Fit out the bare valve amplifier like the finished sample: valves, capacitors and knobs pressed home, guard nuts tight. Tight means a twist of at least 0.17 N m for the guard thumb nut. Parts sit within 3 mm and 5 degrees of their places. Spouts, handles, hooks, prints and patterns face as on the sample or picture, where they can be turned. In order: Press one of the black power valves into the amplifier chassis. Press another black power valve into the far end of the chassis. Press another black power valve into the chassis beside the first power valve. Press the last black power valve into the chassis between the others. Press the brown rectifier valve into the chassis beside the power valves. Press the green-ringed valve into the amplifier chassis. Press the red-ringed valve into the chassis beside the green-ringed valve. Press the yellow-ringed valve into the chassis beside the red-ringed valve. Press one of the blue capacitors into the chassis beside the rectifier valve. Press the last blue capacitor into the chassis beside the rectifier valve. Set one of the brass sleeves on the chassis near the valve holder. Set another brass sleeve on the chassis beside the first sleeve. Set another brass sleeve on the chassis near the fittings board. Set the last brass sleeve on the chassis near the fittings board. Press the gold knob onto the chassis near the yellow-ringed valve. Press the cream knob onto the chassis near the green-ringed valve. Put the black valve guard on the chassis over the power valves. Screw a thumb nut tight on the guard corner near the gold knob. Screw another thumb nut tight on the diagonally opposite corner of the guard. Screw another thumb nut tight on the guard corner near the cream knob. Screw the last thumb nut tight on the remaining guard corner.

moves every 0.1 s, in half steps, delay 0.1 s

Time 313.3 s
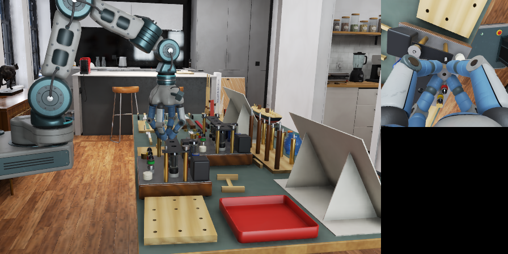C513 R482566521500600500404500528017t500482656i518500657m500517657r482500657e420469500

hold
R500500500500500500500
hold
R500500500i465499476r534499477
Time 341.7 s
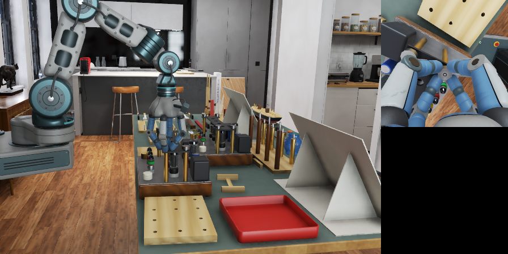C513 R482574520500600500401500512018t500482657i519500657m500519657r482500657e424470501

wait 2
R498498500500542500500
R498498500500586500500e499502498
R500498500500604500500t500517491i474500485m500474485r524500485
R500498500500606500500t500519489i471500482m500471482r527500483
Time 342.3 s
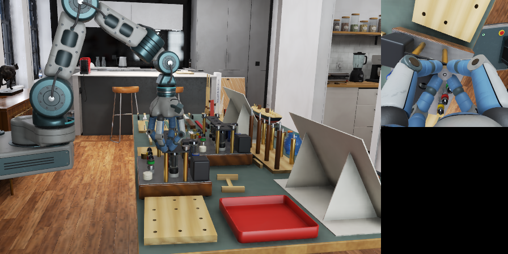C513 R482574520500600500409500541018t500482657i519500657m500519657r482500657e424470501

R500498502500606500500t500521488i468500479m500468479r530500480
R500498502500606500500t500522487i466500478m500467478r532500479
R500498502500606500500
R500498502500606500500i467500478
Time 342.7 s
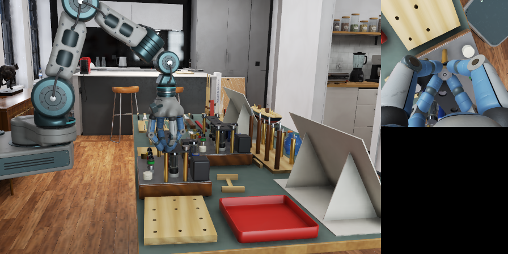C513 R482574520501600500464500593017t500482657i518500657m500518657r483500657e424470502

R500498502502606500500
R500498502502606500500e500500498
R500498502500604500500
R500498502500604500500
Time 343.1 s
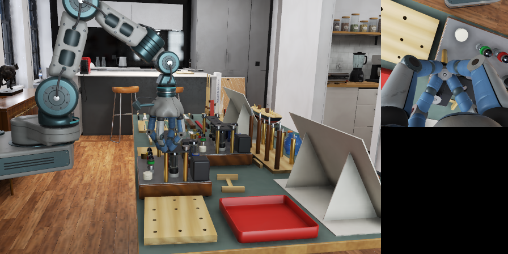C513 R482574520500600500540500592017t500482657i518500657m500518657r483500657e424470503

R500498502500606500500
R500498502500606500500
R500498502500606500500
R501498502500606500500
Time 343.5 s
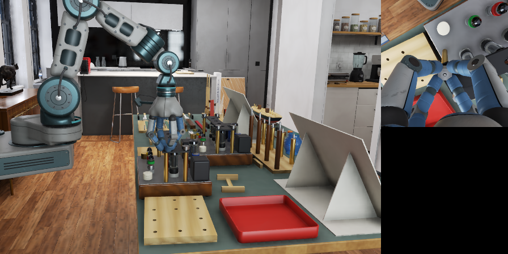C513 R482574520500600500592500538017t500483657i518500657m500518657r483500657e424469504

R501498502500606500500
R501498502500606500500e500498502
R501498502500606500500
R502498500500606498500
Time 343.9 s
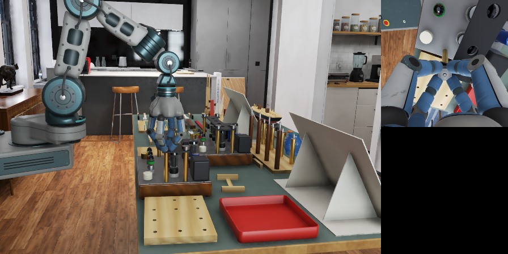C513 R482574520499600499593500462017t500483657i518500657m500518657r482500657e424469505

R502498500500606498500
R500498500500606500500
R502498500500606500500
R500498500500600500500
